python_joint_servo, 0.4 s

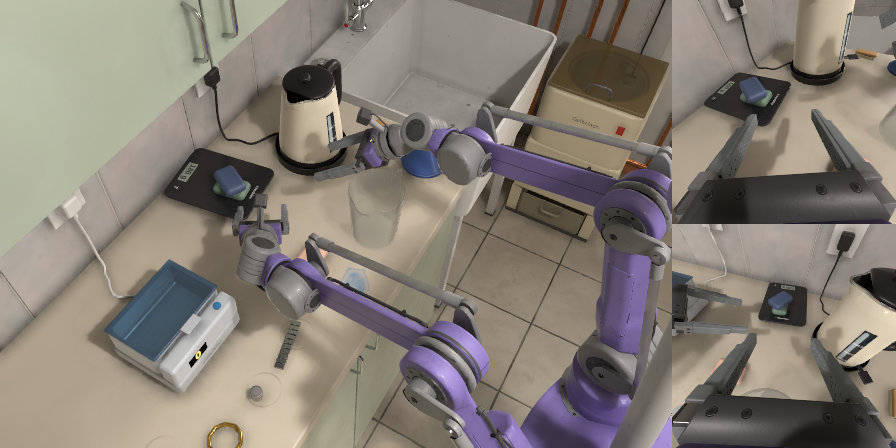R joints 15 8 102 41 39 130, 614 -247 179, 79 20 -58, 24 -97 0, 80. L joints -11 37 104 54 45 109, 696 -112 104, 52 -71 -49, -81 -58 -2, 80. Torso joints 291. Camera 106 551 1180, 32 -52 -79, -86 -52 -1
right.servo_j([0.257, 0.143, 1.787, 0.714, 0.672, 2.276])
right.gripper.move(0.080)
left.servo_j([-0.199, 0.647, 1.823, 0.949, 0.792, 1.899])
left.gripper.move(0.080)
torso.move(0.291)

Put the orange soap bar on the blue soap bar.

right.servo_j([0.257, 0.142, 1.787, 0.713, 0.671, 2.277])
left.servo_j([-0.117, 0.627, 1.833, 1.019, 1.118, 1.688])
